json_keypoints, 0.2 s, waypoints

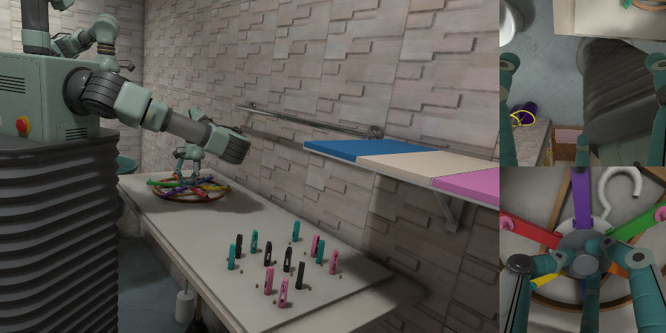R 427 -255 890, 0 0 -100, 62 78 0, 25, tips 0 -18 145, 23 -2 145, -6 19 144. L 326 53 1166, 0 0 -100, 0 -100 0, 142, tips 0 82 147, 71 -41 147, -71 -41 147. Base. Camera -641 -867 1279, 91 33 -25, 36 -93 10
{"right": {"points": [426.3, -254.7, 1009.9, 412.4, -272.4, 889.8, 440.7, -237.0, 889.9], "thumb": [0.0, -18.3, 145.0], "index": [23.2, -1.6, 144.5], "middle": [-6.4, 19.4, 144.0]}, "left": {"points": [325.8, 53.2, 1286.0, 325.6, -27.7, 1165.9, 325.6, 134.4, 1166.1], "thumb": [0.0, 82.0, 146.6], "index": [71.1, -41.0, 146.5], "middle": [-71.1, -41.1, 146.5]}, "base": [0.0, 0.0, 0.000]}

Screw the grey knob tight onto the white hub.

{"right": {"points": [424.4, -253.1, 1003.0, 414.7, -264.2, 883.0, 434.1, -240.8, 883.1], "thumb": [0.0, -8.3, 140.7], "index": [4.6, -2.3, 138.0], "middle": [0.4, 4.9, 137.9]}, "left": {"points": [326.0, 53.6, 1286.0, 325.8, -27.3, 1165.9, 325.8, 134.8, 1166.0]}, "base": [-0.1, 0.1, 0.000]}
